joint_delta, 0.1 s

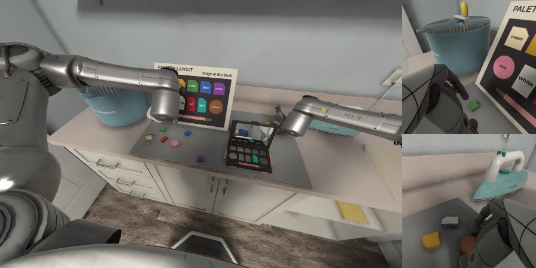R joints 69 63 -76 101 -140 73 -48, 699 -287 17, 40 25 -89, 52 -85 -1, 28, tips 15 20 122, 17 81 124, 7 47 80, -11 43 71. L joints 85 65 -79 127 -124 105 -19, 555 250 128, 45 -12 -88, -26 -97 0, 23, tips 15 -23 122, 17 -78 124, 7 -47 80, -11 -43 71. Torso joints 726. Base. Head 11 47. Camera 134 15 524, 67 13 -73, 19 -98 0

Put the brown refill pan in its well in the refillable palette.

R500500500500500500500495t501505500i500496500m500501500r500500500 L500500500500500500500501t500501500i500500500m500500500r500500500 B500500500
